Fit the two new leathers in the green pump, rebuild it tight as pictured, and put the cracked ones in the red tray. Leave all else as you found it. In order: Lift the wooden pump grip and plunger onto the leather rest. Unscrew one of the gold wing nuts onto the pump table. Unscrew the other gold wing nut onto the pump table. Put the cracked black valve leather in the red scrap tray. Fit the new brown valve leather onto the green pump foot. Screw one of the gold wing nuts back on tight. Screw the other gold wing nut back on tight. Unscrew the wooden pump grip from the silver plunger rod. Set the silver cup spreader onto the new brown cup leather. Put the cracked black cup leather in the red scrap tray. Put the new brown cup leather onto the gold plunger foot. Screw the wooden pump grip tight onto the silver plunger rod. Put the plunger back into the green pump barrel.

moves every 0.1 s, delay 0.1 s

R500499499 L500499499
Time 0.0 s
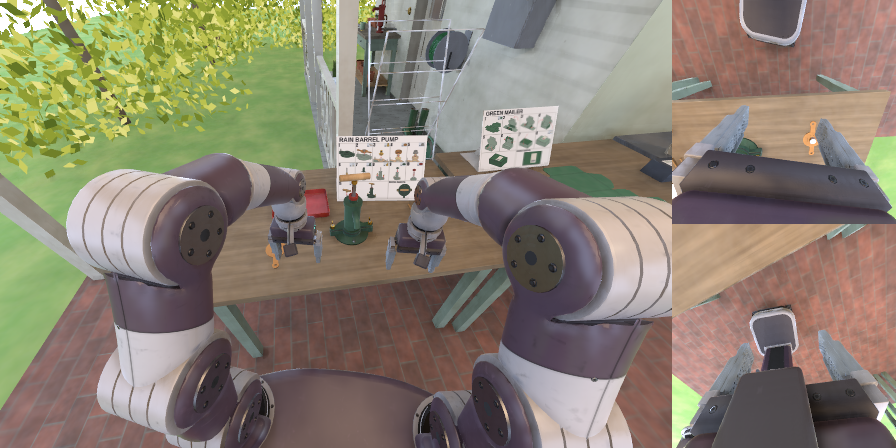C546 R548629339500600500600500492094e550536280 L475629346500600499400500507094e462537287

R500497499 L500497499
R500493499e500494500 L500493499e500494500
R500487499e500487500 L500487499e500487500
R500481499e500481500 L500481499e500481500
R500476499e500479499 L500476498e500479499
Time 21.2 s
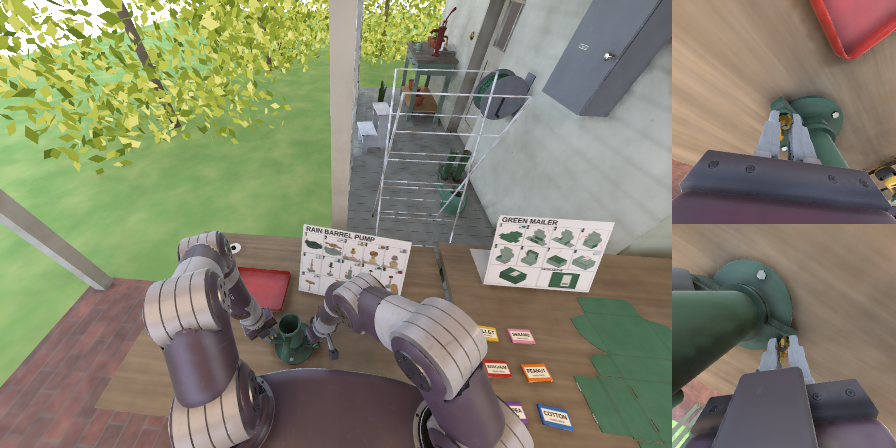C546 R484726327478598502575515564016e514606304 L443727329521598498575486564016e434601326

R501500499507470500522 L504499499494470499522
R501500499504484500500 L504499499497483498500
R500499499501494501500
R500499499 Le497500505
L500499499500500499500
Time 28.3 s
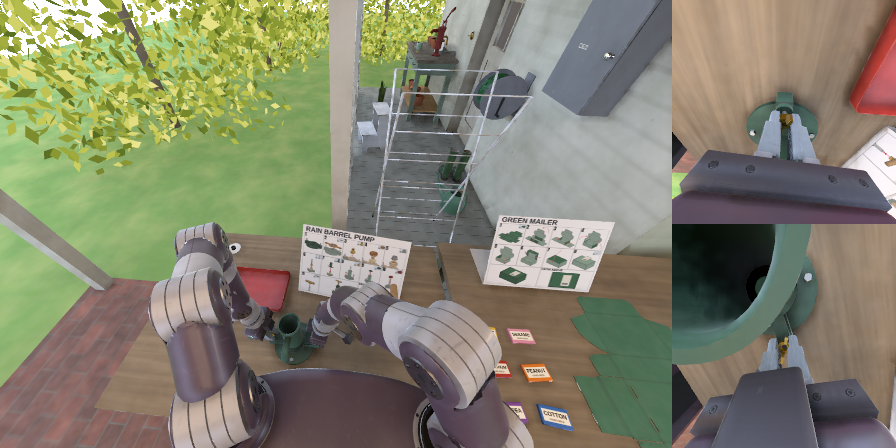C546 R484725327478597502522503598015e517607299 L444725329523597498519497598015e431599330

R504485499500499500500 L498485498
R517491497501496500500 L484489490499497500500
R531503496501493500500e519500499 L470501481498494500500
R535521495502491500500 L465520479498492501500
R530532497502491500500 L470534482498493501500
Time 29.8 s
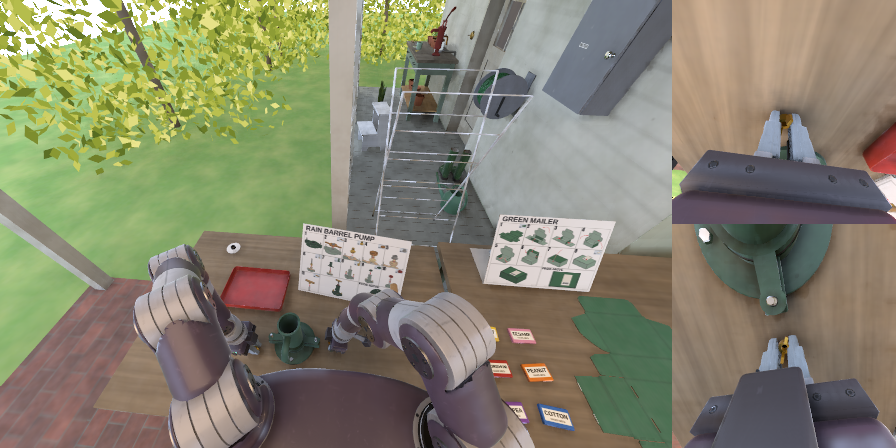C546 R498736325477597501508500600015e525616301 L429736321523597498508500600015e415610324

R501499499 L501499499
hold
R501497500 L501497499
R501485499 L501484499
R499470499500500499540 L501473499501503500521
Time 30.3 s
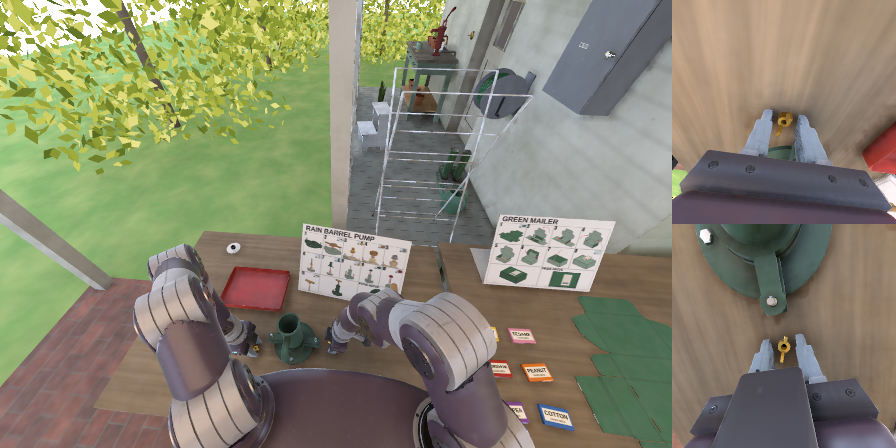C546 R498735325477597501508500600034e525615301 L429735321523597498508500600034e415610324

R491454500500500497540 L500475499505520501500
R481444501500500495540 L500484499508538501500
R472441501499500493524 L499490500510548501500
R466443501498500492500 L497491501510550501500
R463445501498500493500 L496491502510550502500
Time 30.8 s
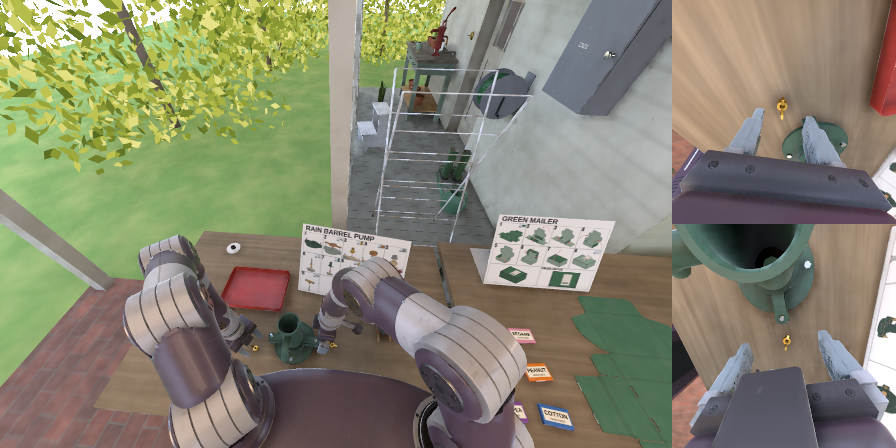C546 R489709326485599502508500600094e517591303 L428726322520598498558489580055e417600322

R461446501499500493500 L496491503510550502500
R459448502499499493500 L497491502509550502500
R458454502499500493500 L496491502508550502500
R465479502499500494500 L495492503508550501500
R475503502500500496500 L495493504507550501500
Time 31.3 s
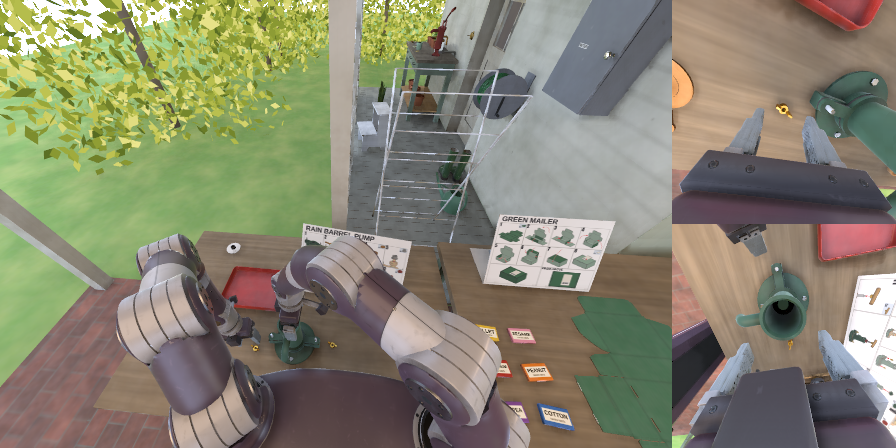C546 R468684328497600501508500600094e504573299 L426722323515599499599485500055e421595319

R488510500500500498500 L495494504507550502500
L495494504507550502500
L495493503506550502500
L494493503506550502500
L494494504505550502500
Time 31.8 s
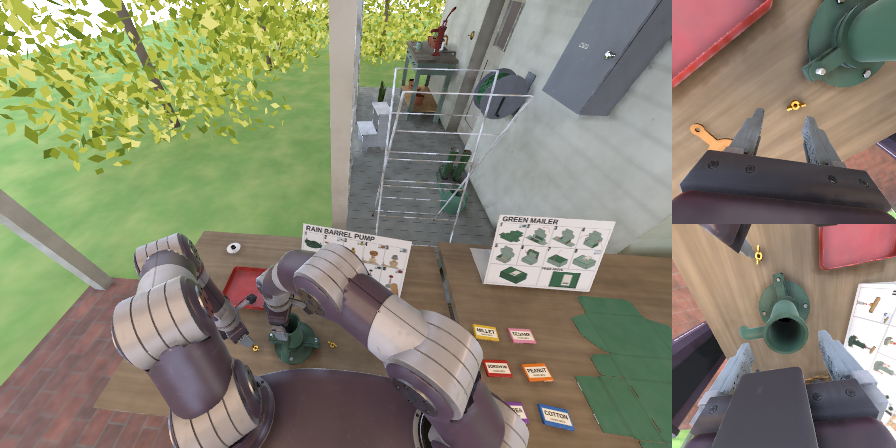C546 R464687328500600500508500600094e500577298 L422719325511599499559493419055e423593316

L494494504505550502500
L494494504504550502500
L494493504504550502500
L494494504504551503500
L494494504503551503500
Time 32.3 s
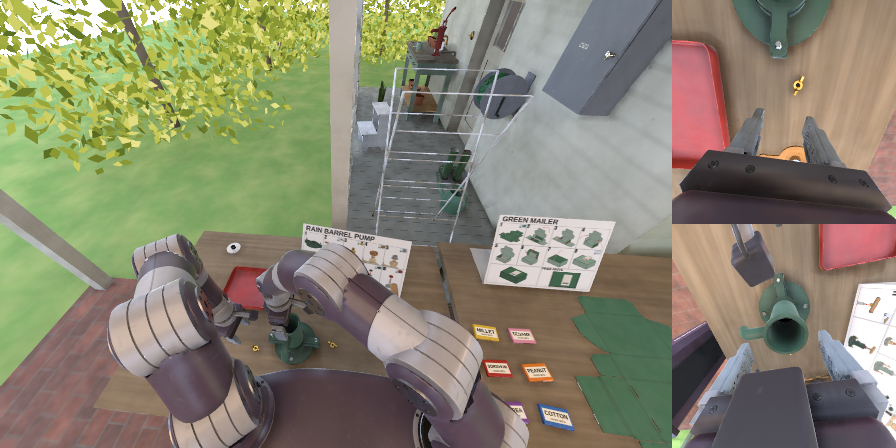C546 R464687328500600500508500600094e500577298 L419716328507600500471502404055e425591314

L494494504503550503500
L494494504502550502500
L494494504501551502500
L494493503501549503500
L495494503501543503500
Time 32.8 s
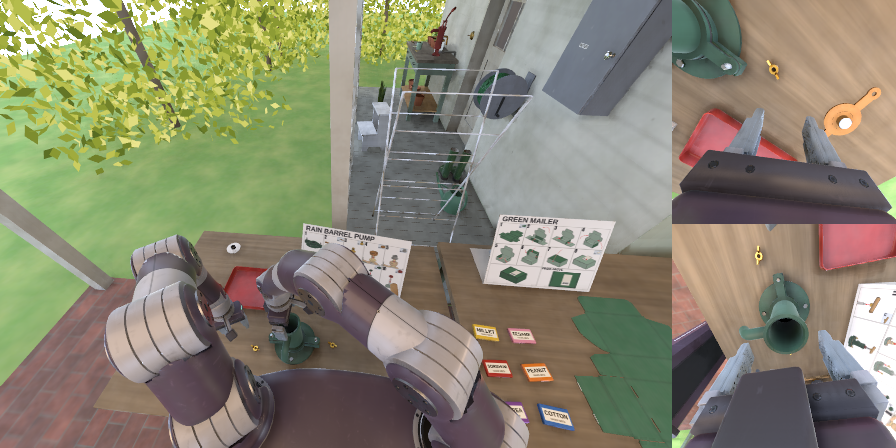C546 R464687328500600500508500600094e500577298 L415713330502600500406502467055e426589313

L497495502501535502500
L498496501500520501500
hold
hold
hold
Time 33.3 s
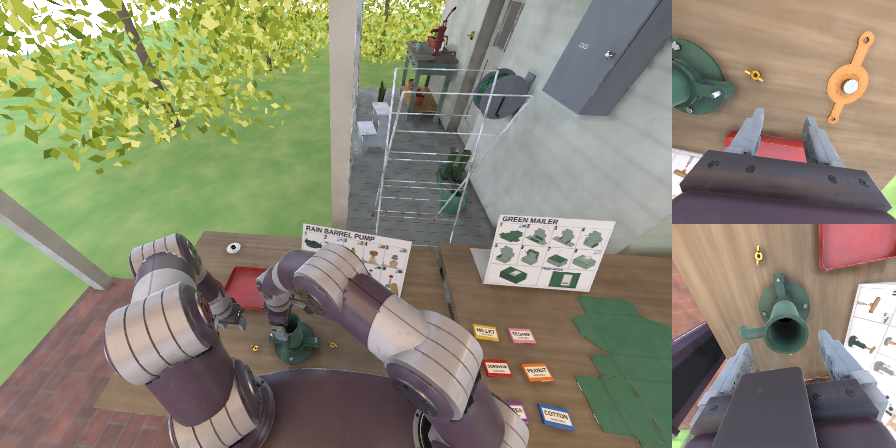C546 R464687328500600500508500600094e500577298 L413712331500600500400500508055e427588312

R501508501
R502517502500501500500
R502521501
R501518500
R501513499 L501499499
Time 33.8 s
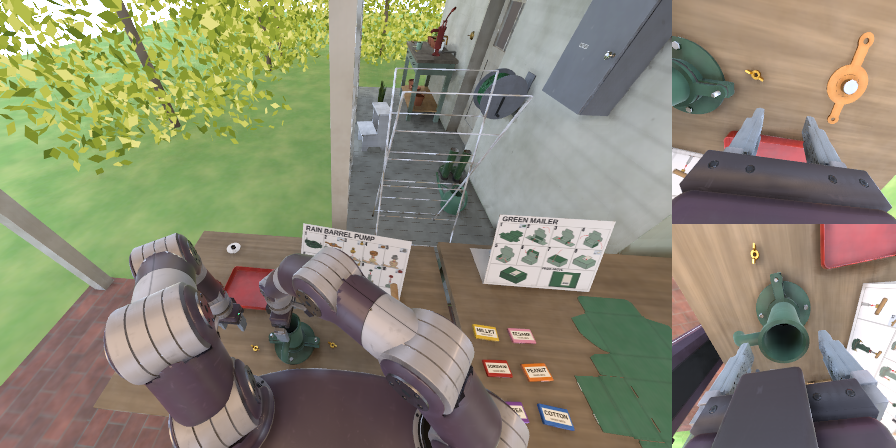C546 R464694329500600500509500600094e499582300 L413712331500600500400500507055e427588312

R501509499
hold
R501501499
hold
R501499499500500500460
